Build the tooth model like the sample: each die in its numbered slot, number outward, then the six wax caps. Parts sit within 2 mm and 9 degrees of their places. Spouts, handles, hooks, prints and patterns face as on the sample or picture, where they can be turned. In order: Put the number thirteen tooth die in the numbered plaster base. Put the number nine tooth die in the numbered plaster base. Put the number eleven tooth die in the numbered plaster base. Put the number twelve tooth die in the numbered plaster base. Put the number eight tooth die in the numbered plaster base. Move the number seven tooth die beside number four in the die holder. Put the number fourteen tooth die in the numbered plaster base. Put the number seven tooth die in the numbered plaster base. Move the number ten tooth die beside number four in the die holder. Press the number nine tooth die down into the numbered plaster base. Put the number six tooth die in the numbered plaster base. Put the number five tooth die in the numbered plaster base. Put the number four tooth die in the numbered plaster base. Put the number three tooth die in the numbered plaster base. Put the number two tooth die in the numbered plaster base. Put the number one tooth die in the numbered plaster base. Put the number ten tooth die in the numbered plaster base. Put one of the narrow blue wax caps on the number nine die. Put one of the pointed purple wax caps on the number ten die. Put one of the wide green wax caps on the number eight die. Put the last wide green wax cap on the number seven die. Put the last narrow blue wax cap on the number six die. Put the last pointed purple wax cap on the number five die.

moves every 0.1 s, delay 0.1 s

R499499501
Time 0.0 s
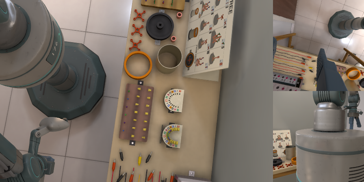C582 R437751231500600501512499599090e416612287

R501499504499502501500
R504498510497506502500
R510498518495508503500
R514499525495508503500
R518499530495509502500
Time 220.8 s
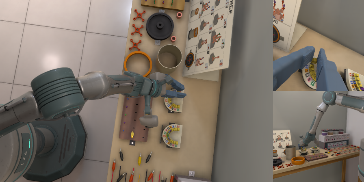C582 R553807292580559493500488401011e456687277

R499502499
R498501499
R498501499
R498502499
R499502499
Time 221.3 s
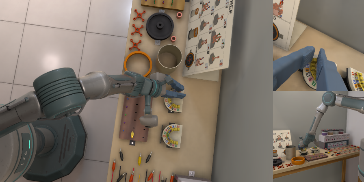C582 R553810292580560492499488401011e457689277

R499503499
R498504499
hold
hold
R498502499
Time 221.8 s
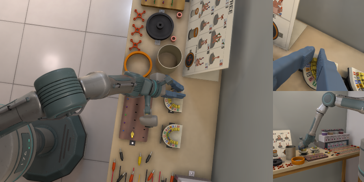C582 R553811292580560492499488401011e457690277

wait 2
R498500498
R498499498500500500504
hold
R498498498
hold
R499495499
R499492498
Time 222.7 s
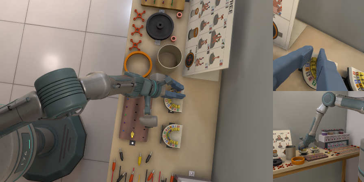C582 R553811292580560492499488401015e457690277

R499489498
R498488497499499500500
R498489496498499500500
R498492493498499500500
R497496491498499501500
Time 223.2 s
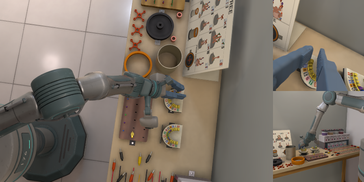C582 R553806291580560492500487401015e456686276

R497499492
R498501495
R499503498
R499504500
R498506500
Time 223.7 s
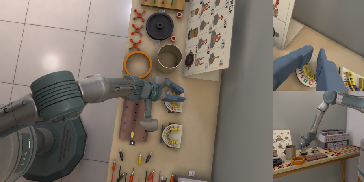C582 R553806288579560492501485401015e457685275

R497509500500500500500
R498510499
R498510499
R498509499
hold
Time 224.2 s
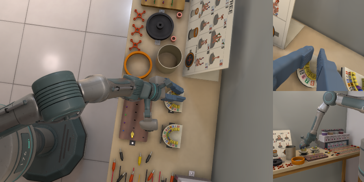C582 R553808289580559492501486401014e457687275

hold
hold
R498504499
R498501498
R498498498
R498496498499500501500
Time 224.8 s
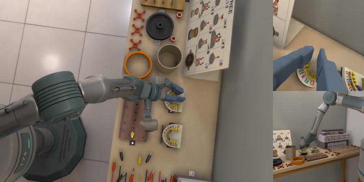C582 R553808288580560492501486401014e457687275

R498495498497497505500
R497494498495495509500
R496495498494492512500
R494496498495490513500
R491497497496488513500
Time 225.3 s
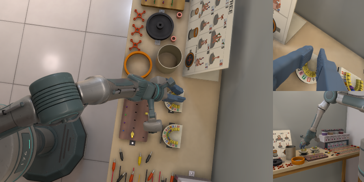C582 R552807288573568494511480403015e456682273

R489497497498487513500
R487498496500486512500
R486498495501486511500
R484500494502485510500
R482500495503484508500
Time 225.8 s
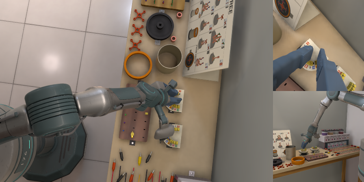C582 R547806287555583507538482410015e456676265

R480502493504484507500
R479502492505483506500
R479502492507483503500
R479502493507483501500
R479503494507483500500
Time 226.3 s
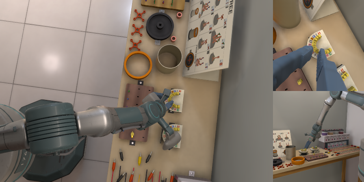C582 R538807284540587529566495425015e457672254

R480502494508483499500
R480503494508484498500
R482503494508484496500
R482504495509484495500
R484504494509485494500
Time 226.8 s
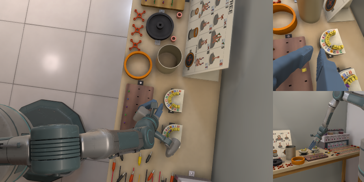C582 R528808281530580551585501448015e459674244

R486504495508486492500
R486505496508486491500
R488506497508486491500
R490507498507487491500
R492507499506488491500
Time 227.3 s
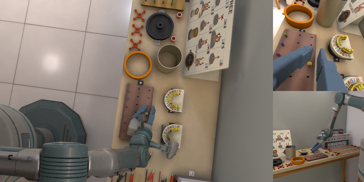C582 R521811278524567570596494473015e463683234

R495506499505489491500
R497503500503493495500
R498500500
hold
hold
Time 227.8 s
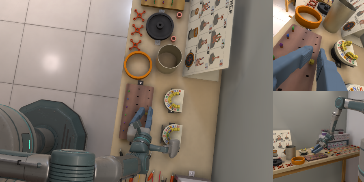C582 R519814278519559578598485487015e465690230

hold
hold
R499499501
hold
R499499501
hold
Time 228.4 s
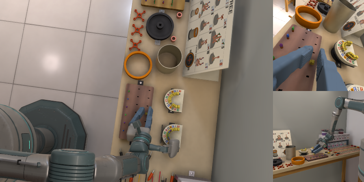C582 R519814278520559578598485487015e465690230

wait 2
R499503500
R499507500
R498507500
R498506500
R498504500
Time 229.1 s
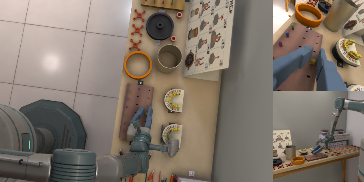C582 R519817278519559578598485487015e466692230

R499503500
hold
hold
R499499500500500500494
hold
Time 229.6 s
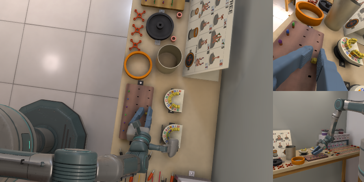C582 R519819278520559578598485487015e466694230

R499500500
hold
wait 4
R499498500
R499495500
R499491500
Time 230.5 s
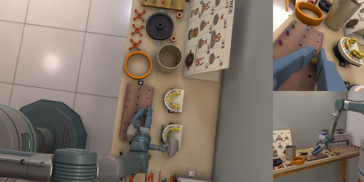C582 R519819278519559578598485487011e466694230

R499487500
R500484500498503502500
R500481500497505505500
R502475501495508508500
R505472502494510510500
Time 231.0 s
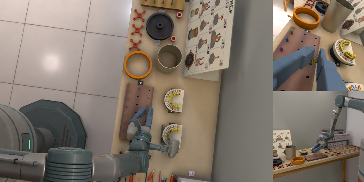C582 R520811278521563575598489482011e464686231

R508471503493512510500
R510473503492513509500
R512474504492514507500
R512477505492515506500
R514479506492516504500
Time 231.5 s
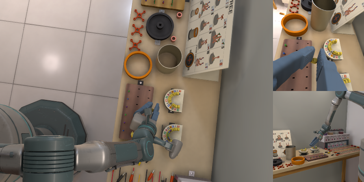C582 R525797280526576560591501459011e457669239

R516481506492516503500
R516484506493517502500
R517487506494517501500
R518489507495517499500
R518491507496517498500
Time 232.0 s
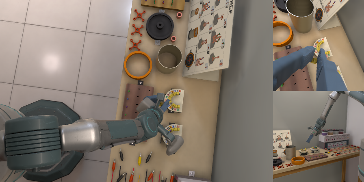C582 R535789284538584539574498433011e451661249

R517494506496518497500
R518497506496518496500
R517500507497517495500
R517502506498517494500
R516503505498517494500
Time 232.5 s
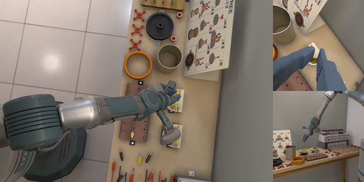C582 R545788288553583519548489413011e450662259

R514507504498517493500
R513510505499516492500
R511512504500516491500
R510514503500516490500
R508517502500515489500
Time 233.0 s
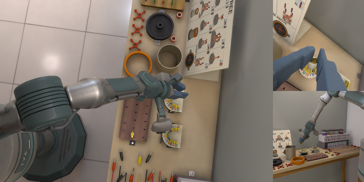C582 R552793291565576500520483404011e452671269

R505521501500514489500
R503521500500513489500
R501519500500511490500
R499515499500508492500
R498508498500504495500
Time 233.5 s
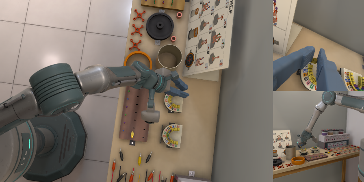C582 R556804292576563482492482402011e455687279

R498501498
hold
R499498499
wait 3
R499498498
hold
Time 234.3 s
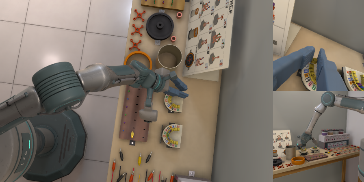C582 R556807292578559479488482402011e456690281

hold
hold
R499502499499501500500
R499505499499502500500
R499505499
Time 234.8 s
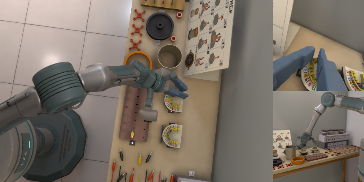C582 R556808291578559478486482403011e456691281

R498503499
R498501499
R498501499
R498501499
R499502499
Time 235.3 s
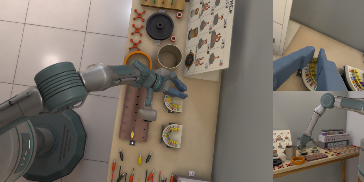C582 R556810291577559477486481403011e456693281

R499503499
R498503499
R498502499
hold
hold
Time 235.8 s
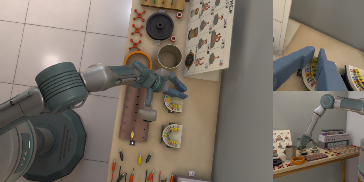C582 R556811291578559477486481403011e457694282

hold
R498500499500500500504
hold
R498499499
R499496498
R499493498
R498490498
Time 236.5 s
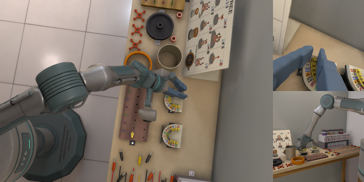C582 R556811291577559477486481403015e457694282

R498488498501500500500
R498488497502499500500
R497491494502499500500
R496494491502499500500
R496498491502499500500
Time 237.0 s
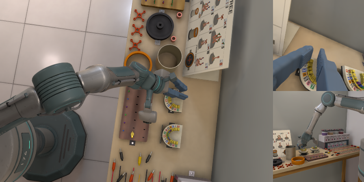C582 R555807290578560479487483402015e456689280

R497500494
R498502497
R499503499
R498504500
R498506500
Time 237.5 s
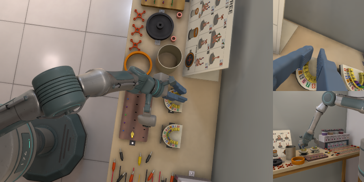C582 R554807288578560481488485402015e456688278

R498506500
R498508500
R498509500
hold
hold
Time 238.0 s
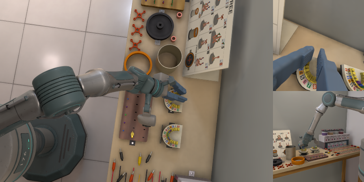C582 R555808288578559481487486402013e457690278

R497505499
R498501498
R498499498
R498497498
R498496499498495503500
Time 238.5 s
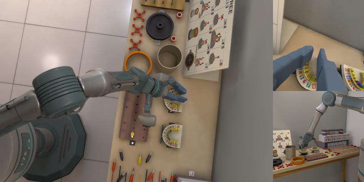C582 R555808288578560481488485402015e457689278

R499495500496488507500
R499495500495485508500
R498496501495484508500
R497497501494484508500
R497496500494484508500
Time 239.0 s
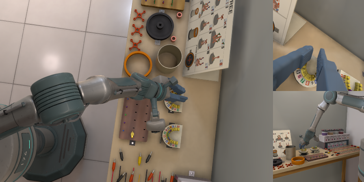C582 R554807288573568494513477404015e457684273

R496497500494484508500
R495497499495484507500
R495496500495483506500
R494497499494483506500
R494498498494483506500
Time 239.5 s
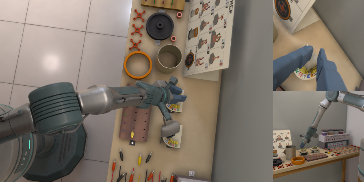C582 R553806289563577506545470416015e457679267

R493498498494483506500
R492498497494483505500
R491498498494483505500
R490498497494483505500
R490499496494483505500
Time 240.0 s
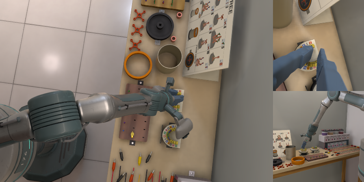C582 R549805288551585515572467439015e457677262

R490499495494483505500
R490499496494483504500
R489498496494483504500
R489499495494483504500
R489499494494483504500
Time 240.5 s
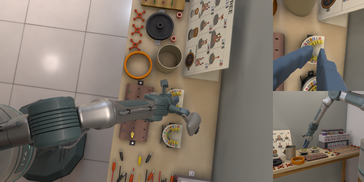C582 R544805287538590519590469470015e457675259

R488499494494483504500
R488499495494483504500
R488499495494483505500
R487499494494483505500
R487500493494483504500
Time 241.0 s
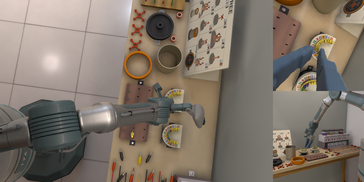C582 R539805284524595519597475504015e458675257

R487500493495483504500
R487500493495483505500
R487499492494483505500
R486500492494483504500
R486500492494483504500
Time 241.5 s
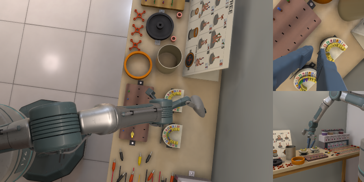C582 R532806280511598514591485537015e458675256

R486500492494483505500
R487500491494483506500
R487500491494483506500
R486500491495483506500
R486500491495483505500
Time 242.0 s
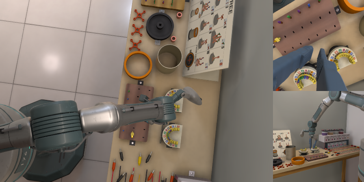C582 R526807276498600505575498566015e458676257

R486500491494483506500
R486501491494483506500
R487501490495483506500
R487500490495484507500
R487500490495484507500
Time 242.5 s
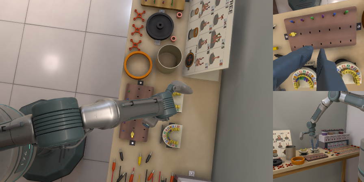C582 R519808271488599492550513586015e459678259

R487500490494483507500
R487500490494483507500
R488500490495484508500
R488501490495484508500
R488501490495484508500
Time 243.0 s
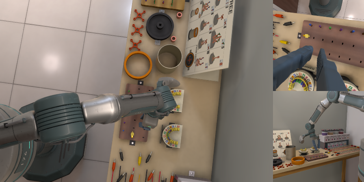C582 R514808266480596479521526594015e459681262

R488500490495484508500
R489500490495485509500
R489500490494485509500
R490500490494484509500
R491500491495484509500
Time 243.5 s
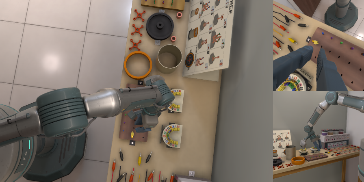C582 R508809260474588461485536592015e460684265

R491500491495485510500
R491500491495485510500
R492500491495485510500
R492501491494485510500
R492501492495487510500
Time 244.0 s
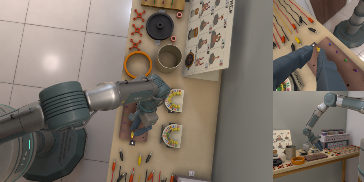C582 R504810256472580446455539581015e460689269

R495500495497492506500
hold
hold
hold
R497499497498494504500
R495500494495488509500
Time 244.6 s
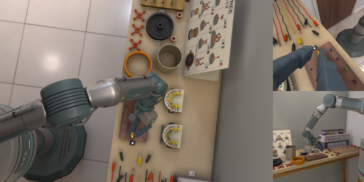C582 R503811254472574439442538572015e460692271

R494501493494486511500
R495501493495486511500
R495501493495486512500
R495501494494486512500
R496500495494486512500
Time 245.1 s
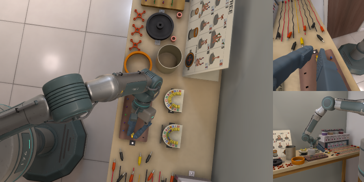C582 R501812251476562426420530552015e460697276

R497501495494487512500
R498501495493487511500
R499502496493487512500
R499501497494487512500
R500502497494487512500
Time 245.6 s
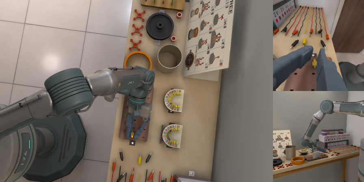C582 R500813249483548414405514526015e459705280

R500502497493488512500
R500502498494490511500
R500500499496494506500
hold
R499499499500499500500
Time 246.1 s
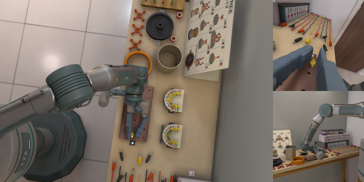C582 R501814248493536407400497507015e458711284

hold
hold
R498502499
R498506499
R498506499
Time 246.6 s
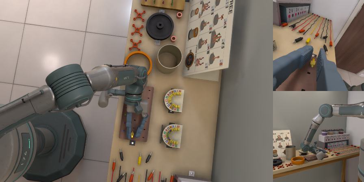C582 R501815248493536407400497506015e458712284

R499504499
R499502499
R499501499
R500500499
R502499499
